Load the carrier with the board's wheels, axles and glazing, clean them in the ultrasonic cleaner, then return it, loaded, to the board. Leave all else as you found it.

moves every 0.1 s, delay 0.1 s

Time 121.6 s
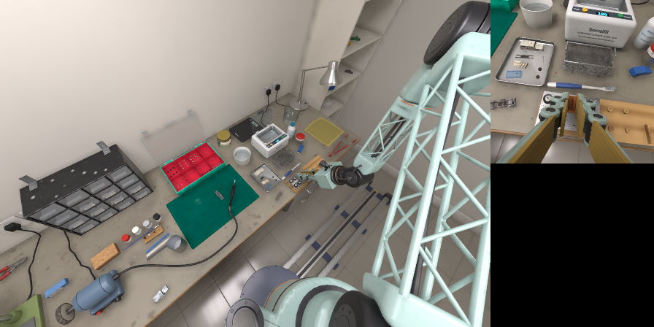C556 R581724386461579548578500563013e624541363

hold
R500502500
R500505500
R500508499
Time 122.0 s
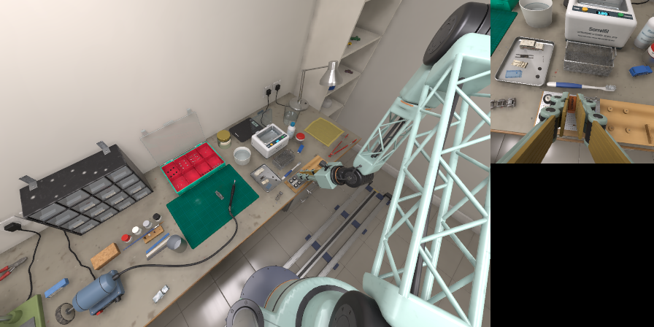C556 R581725386461579548578500563013e624542364

R500509499
R500508500
R500505500
R501502500
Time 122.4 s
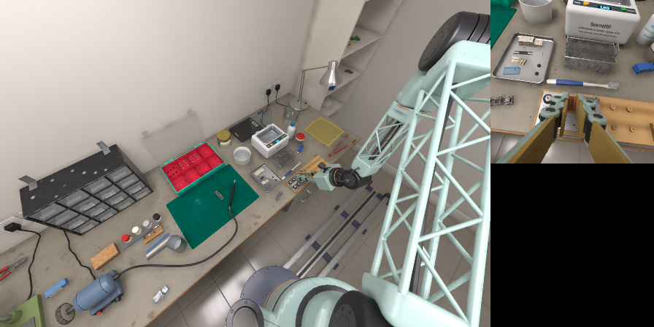C556 R581729385461579548578500563013e625546365

hold
R500500500
hold
R500501500500500500522
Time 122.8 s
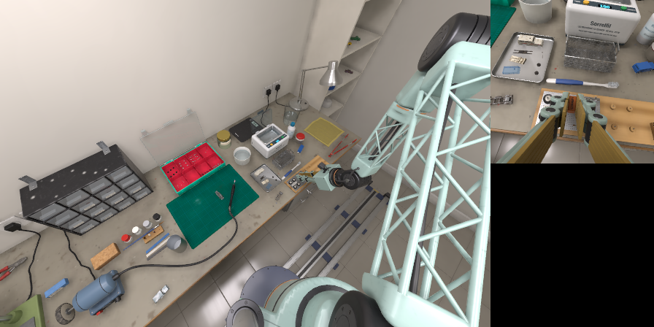C556 R581729385461579548578500563013e625546365

hold
hold
hold
R500499500
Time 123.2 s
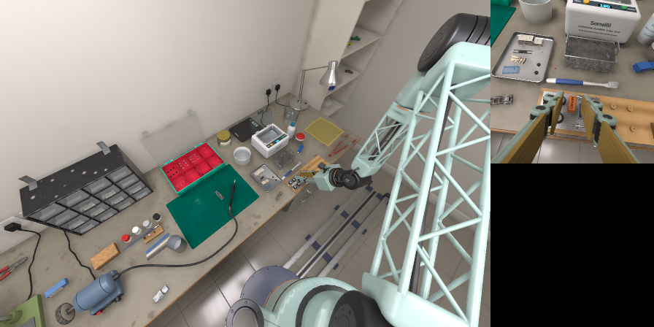C556 R581729386461579548578500563035e625547365

R500495500
R500490500
R500483500
R500478499500499500540
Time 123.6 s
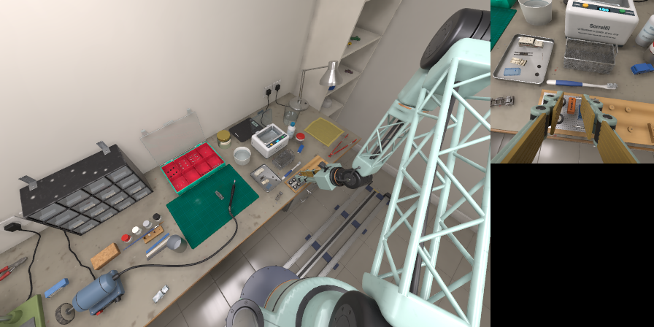C556 R581726385461579548578500563035e624544364

R504474493499499500540
R511471488500500500540
R516470481500500501540
R518470478500500501540
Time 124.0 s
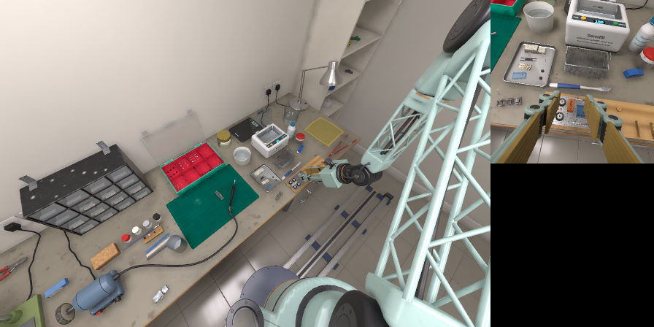C556 R585714382462579548578499563055e625532359

R517473479500500501528
R514478483
R510486488
R506492493
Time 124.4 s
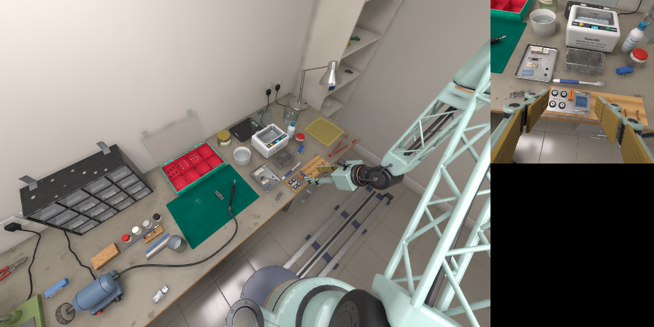C556 R591703373462579549578499563090e633521348

R502496497
hold
hold
hold
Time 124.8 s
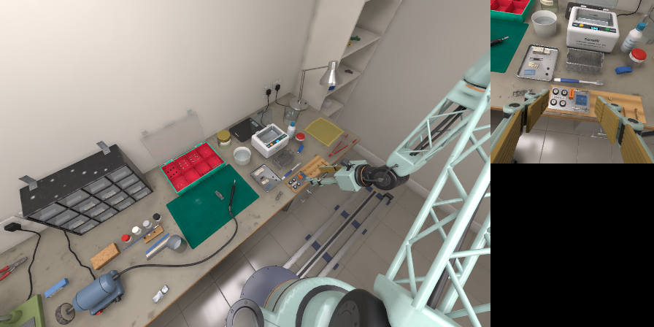C556 R592701372461579548578500563090e635518345

hold
hold
hold
hold
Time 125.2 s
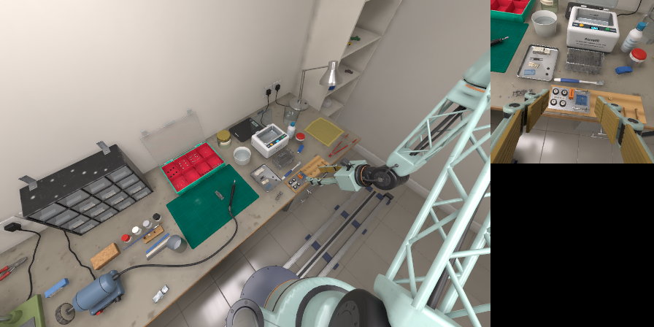C556 R592701372461579548578500563090e635518345

hold
hold
hold
hold
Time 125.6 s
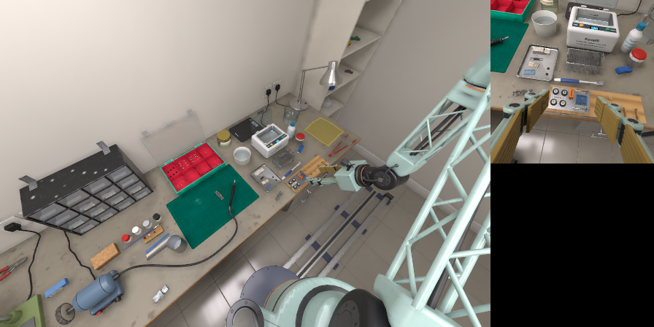C556 R592701372461579548578500563090e635518345

hold
hold
hold
hold
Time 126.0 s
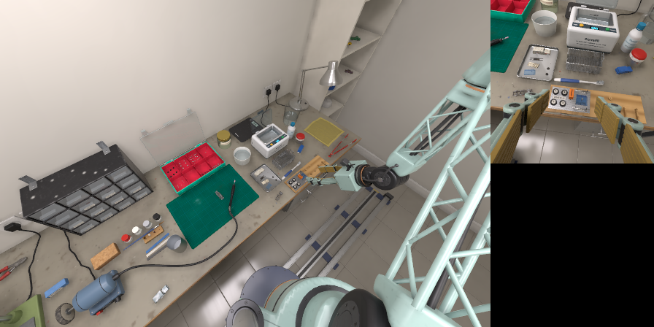C556 R592701372461579548578500563090e635518345

done
